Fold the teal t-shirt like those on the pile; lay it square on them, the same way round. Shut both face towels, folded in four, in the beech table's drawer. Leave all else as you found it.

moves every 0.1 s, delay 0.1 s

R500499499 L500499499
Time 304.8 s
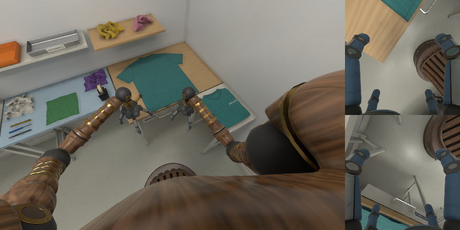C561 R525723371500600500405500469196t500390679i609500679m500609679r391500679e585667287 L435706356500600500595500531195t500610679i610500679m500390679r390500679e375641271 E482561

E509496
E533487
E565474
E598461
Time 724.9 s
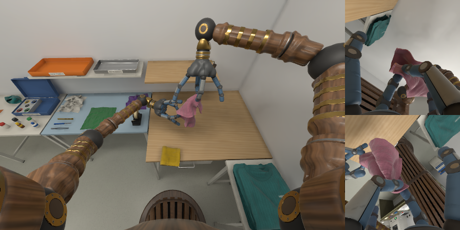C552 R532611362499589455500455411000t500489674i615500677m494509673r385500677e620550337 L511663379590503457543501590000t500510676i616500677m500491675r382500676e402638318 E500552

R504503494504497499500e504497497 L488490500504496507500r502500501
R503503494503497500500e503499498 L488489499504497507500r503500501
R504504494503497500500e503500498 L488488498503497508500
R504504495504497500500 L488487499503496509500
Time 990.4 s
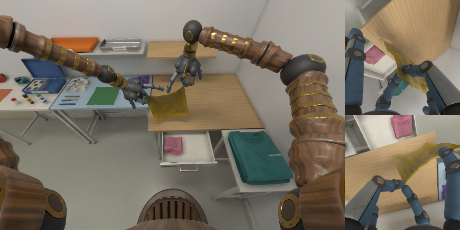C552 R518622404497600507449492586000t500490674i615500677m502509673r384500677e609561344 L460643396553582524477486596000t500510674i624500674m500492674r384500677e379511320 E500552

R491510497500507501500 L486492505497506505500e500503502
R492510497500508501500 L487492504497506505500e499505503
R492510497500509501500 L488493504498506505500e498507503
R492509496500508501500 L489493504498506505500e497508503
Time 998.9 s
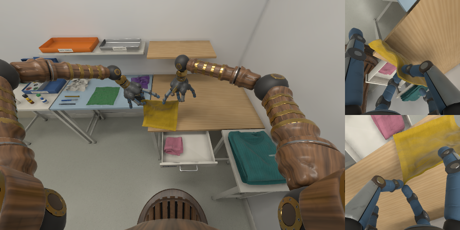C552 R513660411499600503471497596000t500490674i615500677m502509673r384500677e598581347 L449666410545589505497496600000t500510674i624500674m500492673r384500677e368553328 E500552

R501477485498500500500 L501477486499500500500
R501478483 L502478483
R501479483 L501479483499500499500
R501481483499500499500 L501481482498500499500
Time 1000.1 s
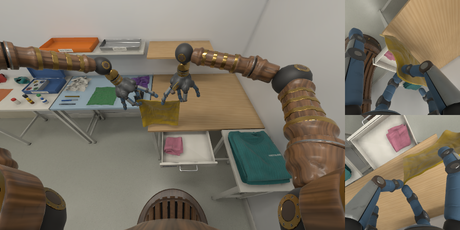C552 R513638389500600501471499596000t500490674i615500677m502509673r384500677e608570344 L450644388545589502497500600000t500510674i624500674m500492673r384500677e360532314 E500552

R501497480e504501498 L501496480
R501500481e504502498 L502500481
R502503482 L502503482e495505496
R502504484 L502503484e491511495
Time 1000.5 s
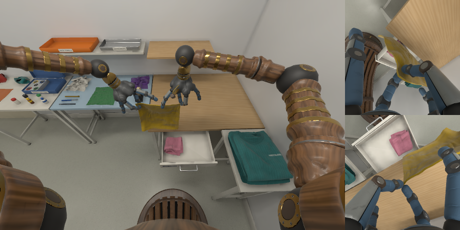C552 R514637381500600500471500596000t500490674i615500677m502509673r384500677e611570343 L450643379545589501497500600000t500510674i624500674m500492673r384500677e358527310 E500552

R501506484 L501505484e492511496
R501507486 L500506486e496506498
R501504491 L501504491e499504501
Le501503503
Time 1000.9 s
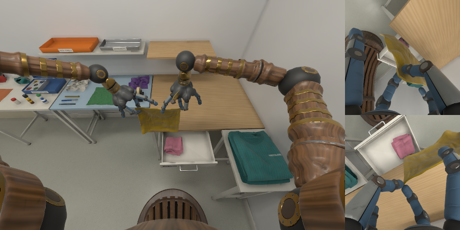C552 R514640374500600500471500596000t500490674i615500677m502509673r384500677e613571342 L450645373546589501497500600000t500510674i624500674m500492673r384500677e355529307 E500552

hold
hold
hold
L501499498
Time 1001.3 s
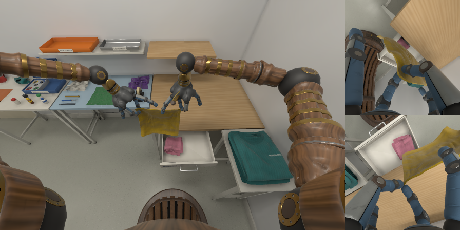C552 R514640374500600500471500596000t500490674i615500677m502509673r384500677e613572342 L450646372546589501497500600000t500510674i624500674m500492673r384500677e355529307 E500552

hold
hold
hold
hold
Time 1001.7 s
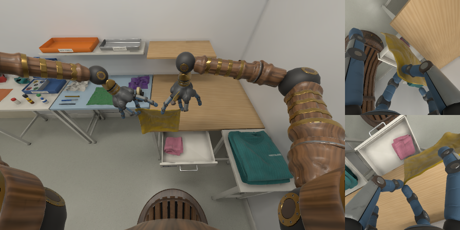C552 R514640374500600500471500596000t500490674i615500677m502509673r384500677e613572342 L450646372546589501497500600000t500510674i624500674m500492673r384500677e355529307 E500552

hold
hold
hold
hold
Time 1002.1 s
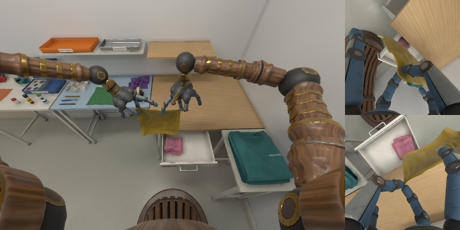C552 R514640374500600500471500596000t500490674i615500677m502509673r384500677e613572342 L450646372546589501497500600000t500510674i624500674m500492673r384500677e355529307 E500552

hold
hold
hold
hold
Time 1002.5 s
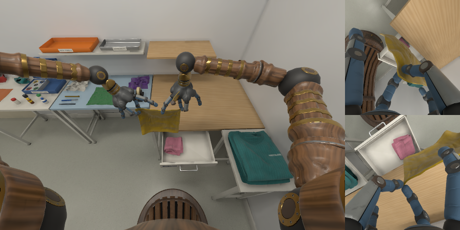C552 R514640374500600500471500596000t500490674i615500677m502509673r384500677e613572342 L450646372546589501497500600000t500510674i624500674m500492673r384500677e355529307 E500552

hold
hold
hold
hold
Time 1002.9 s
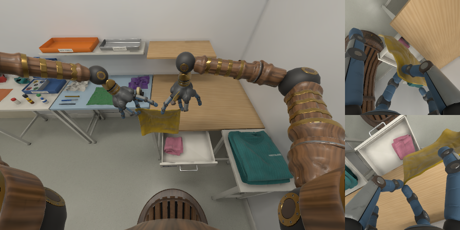C552 R514640374500600500471500596000t500490674i615500677m502509673r384500677e613572342 L450646372546589501497500600000t500510674i624500674m500492673r384500677e355529307 E500552

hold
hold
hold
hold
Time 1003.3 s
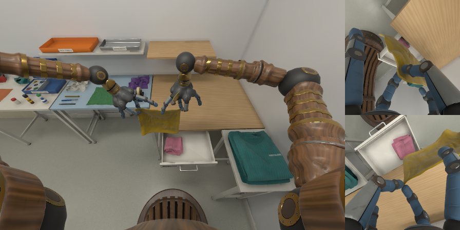C552 R514640374500600500471500596000t500490674i615500677m502509673r384500677e613572342 L450646372546589501497500600000t500510674i624500674m500492673r384500677e355529307 E500552

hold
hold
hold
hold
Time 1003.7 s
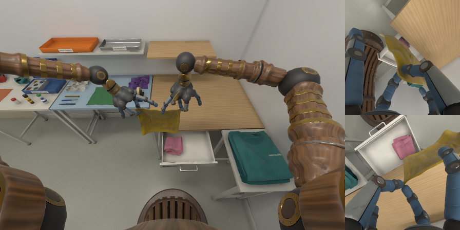C552 R514640374500600500471500596000t500490674i615500677m502509673r384500677e613572342 L450646372546589501497500600000t500510674i624500674m500492673r384500677e355529307 E500552

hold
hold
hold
R500505499 L501506499
